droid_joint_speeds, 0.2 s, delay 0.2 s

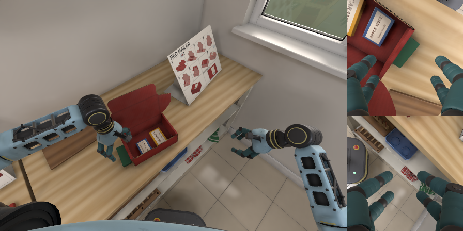R joints -7 29 3 116 57 -86 10, 418 -220 128, 24 50 -83, 96 0 28, 36, tips 19 -26 131, 19 26 131, -19 27 131, -19 -27 131. L joints 25 64 -45 125 61 -90 33, 360 252 137, 0 0 -100, -95 31 0, 89, tips 19 53 132, 19 -52 132, -19 -52 132, -19 52 132. Torso joints 798. Base. Head 6 54. Camera 125 8 689, 58 6 -81, 10 -99 0

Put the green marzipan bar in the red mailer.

[0.00, 0.00, 0.00, 0.00, 0.00, 0.00, 0.00, 0.67, 0.000, 0.000, 0.000, 0.000, 0.000, 0.000, 0.000, 0.000, 0.000, 0.000, 0.000, 0.000, -0.14, 0.04, 0.08, 0.02, -0.03, 0.05, 0.67, 0.00, 0.000, 0.000, 0.000, 0.000, 0.000, 0.000, 0.000, 0.000, 0.000, 0.000, 0.000, 0.000, 0.000, 0.000, 0.000, 0.00, 0.00, 0.00]
